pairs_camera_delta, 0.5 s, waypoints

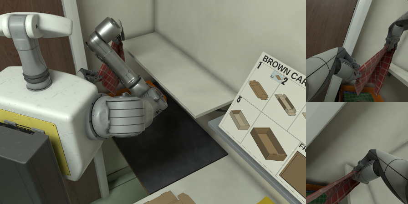R -164 -287 1379, 19 42 89, -14 -88 45, 0, tips 17 41 135, 26 54 136, 6 52 136, -11 51 131. L -251 -119 1365, 58 -10 81, 64 67 -38, 0, tips 17 -42 135, 25 -53 135, 7 -53 137, -11 -52 132. Base. Camera 1108, -1 -77 -64

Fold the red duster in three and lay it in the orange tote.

R: position x=+0 y=+35 z=+29 thumb thumb_x=+2 thumb_y=+18 thumb_z=-6 index index_x=-3 index_y=-11 index_z=-5 middle middle_x=-1 middle_y=-6 middle_z=-3 ring ring_x=+0 ring_y=+0 ring_z=+0 | L: position x=+0 y=+36 z=+28 thumb thumb_x=+2 thumb_y=-17 thumb_z=-6 index index_x=-2 index_y=+9 index_z=-3 middle middle_x=-1 middle_y=+6 middle_z=-3 ring ring_x=+0 ring_y=+0 ring_z=+0 | base forward=+0 left=+0 turn_left=+0.0
